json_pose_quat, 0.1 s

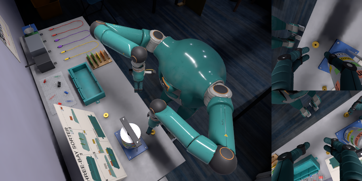R 320 -79 217, 0 -1 -100, 59 81 0, 37, tips 0 -27 146, 12 27 147, -12 27 147. L 367 123 95, 1 0 -100, 94 33 1, 39, tips 0 29 146, 12 -28 147, -12 -28 147. Base. Camera 648 343 1007, -32 -43 -84, -81 59 0
{"right": {"position": [0.320, -0.079, 0.217], "rotation": [0.002, 0.309, 0.951, -0.002], "gripper": 0.037, "thumb": [0.000, -0.027, 0.146], "index": [0.012, 0.027, 0.147], "middle": [-0.012, 0.027, 0.147]}, "left": {"position": [0.367, 0.123, 0.095], "rotation": [0.002, 0.577, 0.817, 0.004], "gripper": 0.039, "thumb": [0.000, 0.029, 0.146], "index": [0.012, -0.028, 0.147], "middle": [-0.012, -0.028, 0.147]}, "base": [0.000, 0.000, 0.000]}

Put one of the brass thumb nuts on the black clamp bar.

{"left": {"position": [0.363, 0.124, 0.073], "rotation": [0.002, 0.573, 0.819, 0.001], "thumb": [0.000, 0.029, 0.145]}}
